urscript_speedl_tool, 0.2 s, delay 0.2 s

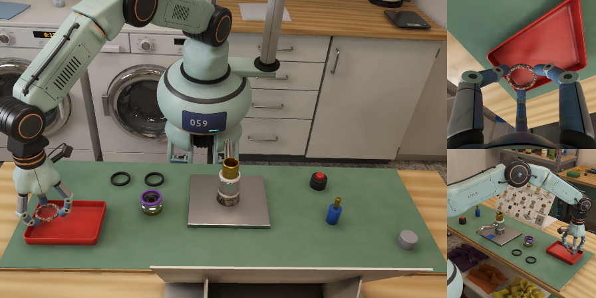R -365 699 639, 0 100 1, 52 1 -85, 48, tips 0 -32 146, 28 16 146, -28 16 147. Base. Camera 764, 3 62 79, 100 -5 0

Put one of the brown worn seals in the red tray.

speedl(in_tool([0.000, -0.008, 0.060, 0.00, 0.00, 0.00]), a=5)
rq_move(195)
set_thumb([0.000, 0.000, 0.000])
set_index([0.000, 0.000, 0.000])
set_middle([0.000, 0.000, 0.000])
set_base([0.000, 0.000, 0.00])
